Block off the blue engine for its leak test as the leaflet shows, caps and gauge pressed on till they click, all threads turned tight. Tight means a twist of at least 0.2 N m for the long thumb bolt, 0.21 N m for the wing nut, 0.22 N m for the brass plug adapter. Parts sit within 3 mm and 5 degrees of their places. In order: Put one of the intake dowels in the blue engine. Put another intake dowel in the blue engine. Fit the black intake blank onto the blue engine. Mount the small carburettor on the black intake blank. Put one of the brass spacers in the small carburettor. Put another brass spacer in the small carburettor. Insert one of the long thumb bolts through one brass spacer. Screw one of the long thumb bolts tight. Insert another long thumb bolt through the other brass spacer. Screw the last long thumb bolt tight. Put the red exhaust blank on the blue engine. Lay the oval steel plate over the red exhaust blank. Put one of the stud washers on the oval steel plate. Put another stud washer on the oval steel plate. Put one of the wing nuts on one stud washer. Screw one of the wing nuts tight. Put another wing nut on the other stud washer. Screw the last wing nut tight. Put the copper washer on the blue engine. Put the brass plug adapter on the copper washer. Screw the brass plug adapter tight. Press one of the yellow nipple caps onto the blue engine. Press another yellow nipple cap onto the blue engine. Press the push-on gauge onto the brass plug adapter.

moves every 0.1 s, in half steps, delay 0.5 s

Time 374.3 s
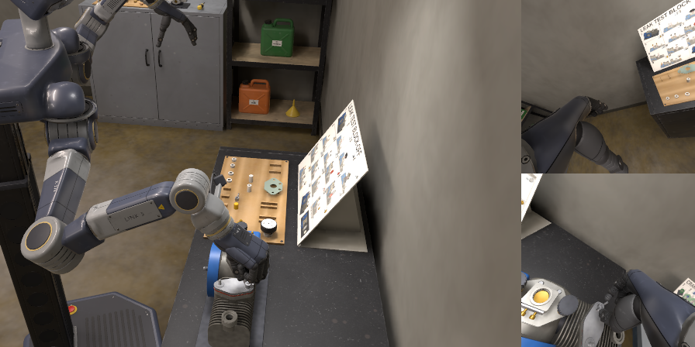C533 R501679431500600500599500483009t515530624i515564625m507544574r490540565l479539559e405661429 L434630647500600500405500467096t515512623i521394624m504394625r487393622l472396602e356626673

R498498500
R498480509500500502500t500503499i500497499
R495448526t501512497i501489497m500500498r500500499l500501499
R493436551500498500500t500505499i500496499m499500500r499500500l500501500e514460491
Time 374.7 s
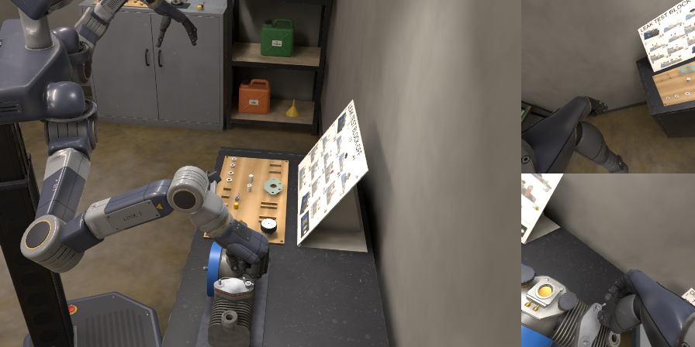C533 R501677431500600500599500490011t515529624i515565625m507544574r490540565l479539559e405660429 L434630647500600500405500467096t515512623i521394624m504394625r487393622l472396602e356626673

R491448580t501512497i502489497m500500498r500500498l500500498
R489468599500498500500t499494502i499505502m500500502r500500501l500500501
R488484605i499506502
R490498604e528492504
R490508604500498500500e532494507
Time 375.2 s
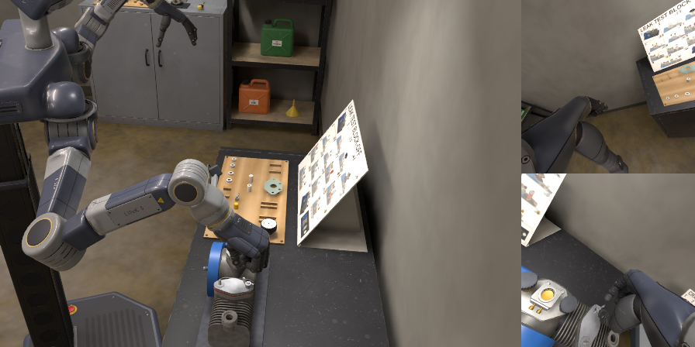C533 R501672433500600500599500490005t515533623i516560624m507544573r490540565l479539559e407657428 L434630647500600500405500467096t515512623i521394624m504394625r487393622l472396602e356626673

R487512603e539494510
R488516605
R487520603500498500500
R489524603
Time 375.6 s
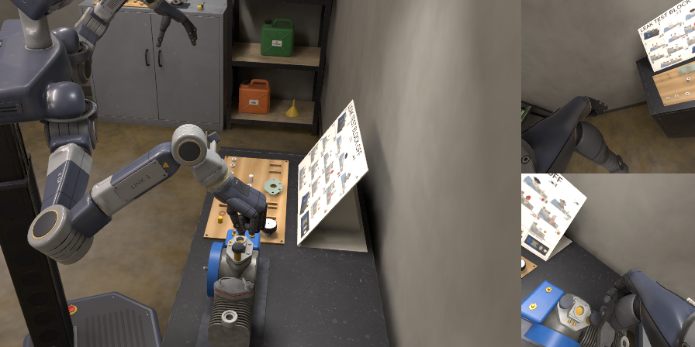C533 R499664453500600500600500491003t515534624i516560625m507544574r490540565l478539559e411653428 L434630647500600500405500467096t515512623i521394624m504394625r487393622l472396602e357626673

R489528601502498502500e560498530
R489532601e563496536
R489534599500498500500e567500543
R489536599e568506549
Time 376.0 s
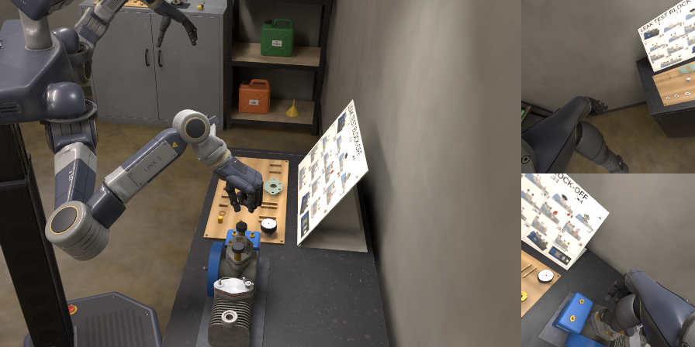C533 R497667475500600500600500492007t515531624i515562625m506544575r490540566l478539560e419652430 L434630647500600500406500467096t515512623i521394624m504394625r487393622l472396602e357626673

R489538599e567506555
R488540597500498500500e564510562
R490544594e559516565
R489548592502498500500e552516569
